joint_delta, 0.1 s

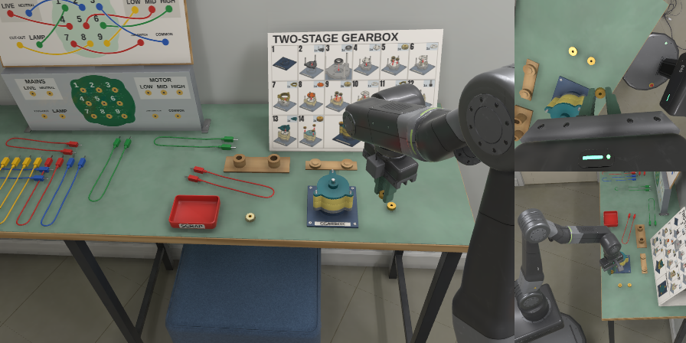R joints -3 24 96 0 60 -97, 482 -42 101, 0 0 -100, -99 -17 0, 18. Torso joints 405. Base. Camera -88 352 861, 68 -15 -71, -29 -95 -8

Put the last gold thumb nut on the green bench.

R525510539501451770482
